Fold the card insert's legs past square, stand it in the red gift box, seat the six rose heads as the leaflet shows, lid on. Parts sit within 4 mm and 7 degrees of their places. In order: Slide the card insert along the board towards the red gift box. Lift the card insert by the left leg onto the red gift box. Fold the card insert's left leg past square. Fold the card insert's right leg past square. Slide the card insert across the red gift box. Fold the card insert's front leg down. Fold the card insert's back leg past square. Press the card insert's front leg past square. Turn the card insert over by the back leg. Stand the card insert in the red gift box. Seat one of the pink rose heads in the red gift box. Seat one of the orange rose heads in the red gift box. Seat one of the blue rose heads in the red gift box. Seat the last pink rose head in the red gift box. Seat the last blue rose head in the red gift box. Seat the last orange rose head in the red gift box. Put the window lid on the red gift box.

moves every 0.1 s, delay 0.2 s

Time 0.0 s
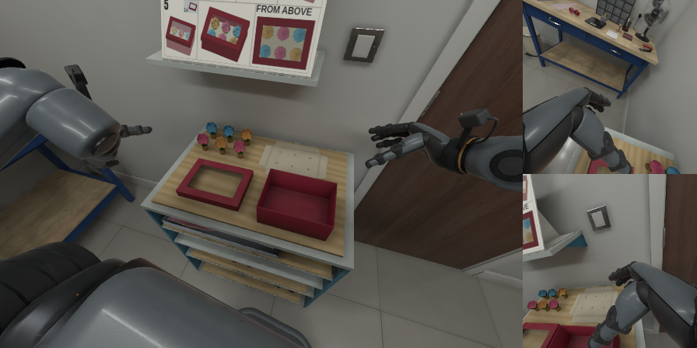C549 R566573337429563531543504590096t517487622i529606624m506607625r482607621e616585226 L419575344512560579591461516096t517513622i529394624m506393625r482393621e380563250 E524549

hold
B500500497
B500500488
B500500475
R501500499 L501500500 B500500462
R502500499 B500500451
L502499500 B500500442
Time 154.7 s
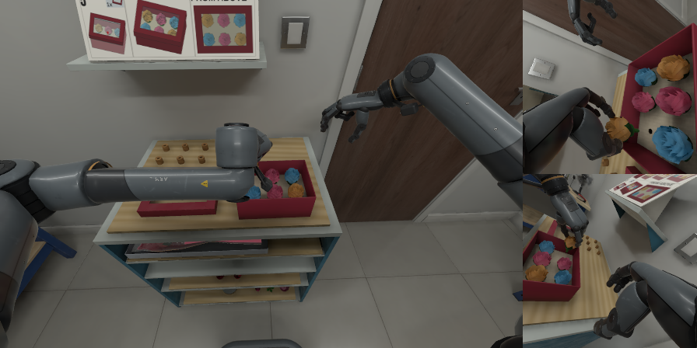C545 R556576374485598509415483549066t517505623i527588625m506588625r487540566e614560281 L493590357467587538441512420024t517482623i526428625m506455564r486457556e405555298 E498545

L502521499
L502520499
L500513500
L499511500
L500511500
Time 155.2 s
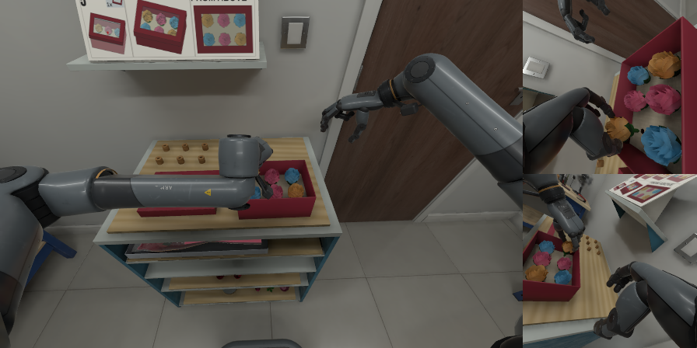C545 R556576374485598509415483549066t517505623i527588625m506588625r487540566e614560281 L493596357467587538440512421024t517482623i526428625m506455564r486457556e406558297 E498545

L500514500e501503500
L500514500
L499509500
hold
L500500500
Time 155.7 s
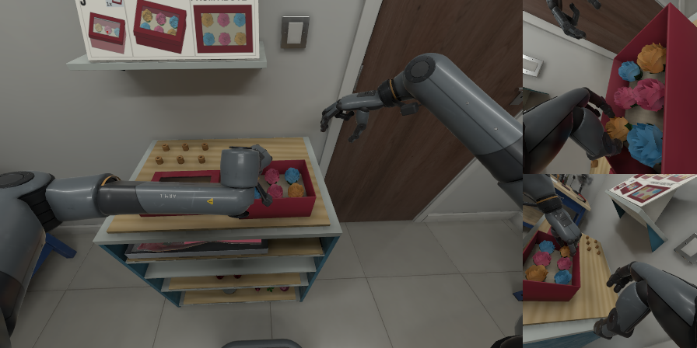C545 R556576374485598509415483549066t517505623i527588625m506588625r487540566e614560281 L493603357467587538441512421024t517482623i526428625m506455564r486457556e406560297 E498545

hold
hold
hold
Lt501494499i499506499
Lt500499500i500501500
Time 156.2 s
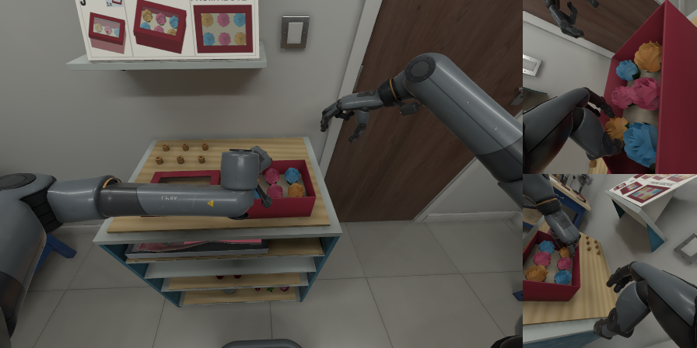C545 R556576374485598509415483549066t517505623i527588625m506588625r487540566e615560281 L493604357467587538440512421024t517482623i526428625m506455564r486457556e406561297 E498545

Lt500501500i500499500
Lt500502500i500498500
Lt500502500i500498500
hold
Li500499500
Li500499500m500501504r500501504
L499488500i500499500m500501507r500503506
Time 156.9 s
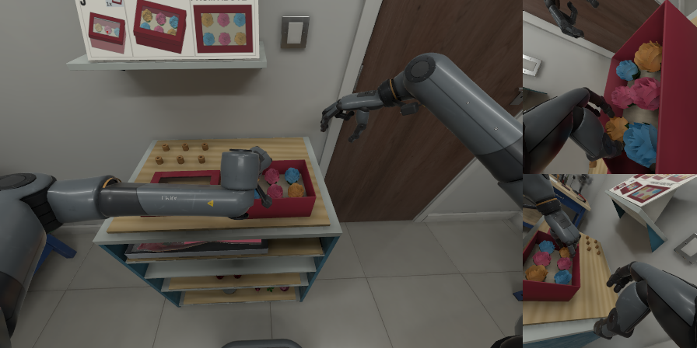C545 R556576374485598509415483549066t517505623i527588625m506588625r487540566e614560281 L493604357467587538440512421028t516484623i526425625m506455564r486457556e406561297 E498545

L498467499i500499500m500502508r500502507
L494460499499500497500i500499500m500500506r500501506
L485469498495500493500t501500500m500500504r500500505
L477483498492501489500m500499503
L471492498491501486500e467491472
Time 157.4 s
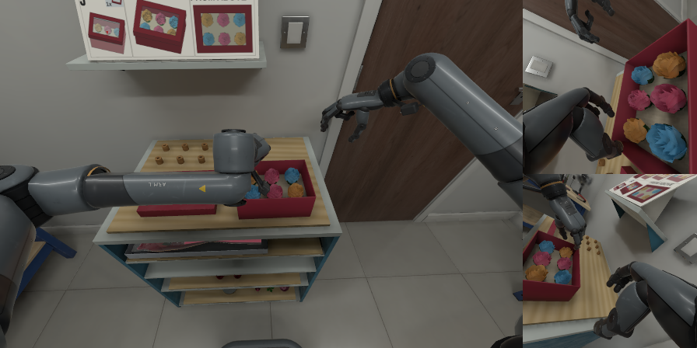C545 R556576374485598509415483549066t517505623i527588625m506588625r487540566e614560281 L491592357470588537441513421028t516485623i526423625m506457572r487459564e404557297 E498545

L469497498491501485500e467491468
L470498498490501485500e470489467
L470498498490500485500e474489467
L470498498490500484500
L470499497490501485500
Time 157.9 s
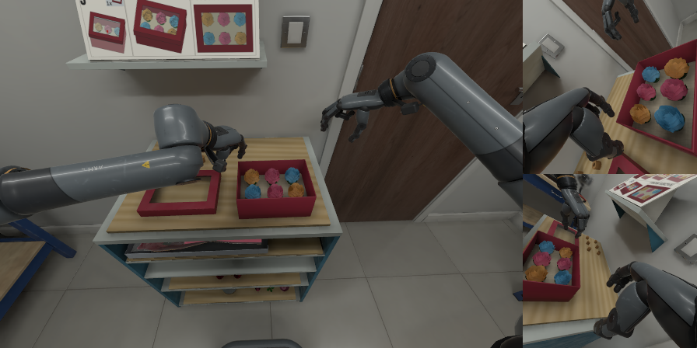C545 R556575374485598509415483549066t517505623i527588625m506588625r487540566e615560281 L477589355495598520443514419029t517485623i526423625m506456575r487460566e388551282 E498545

L469499498490501485500
L469499498490501485500
L470500498490500485500
L470500498490500485500
L470499499490500485500
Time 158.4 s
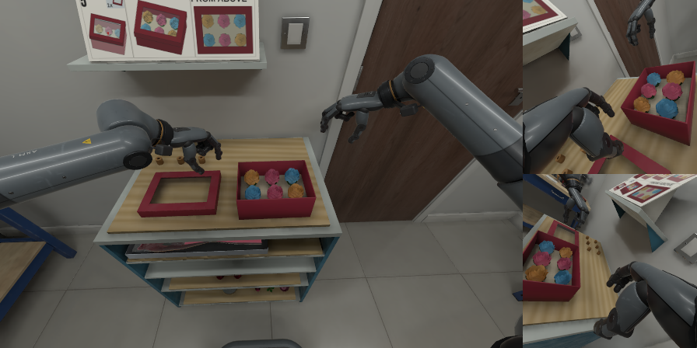C545 R556576374485598509415483549066t517505623i527588625m506588625r487540566e615560281 L463589353520598504446514417029t517485623i526423625m506456575r487460566e378545265 E498545

L477499499493501488500
L489499499496501494500
L498500499
hold
hold
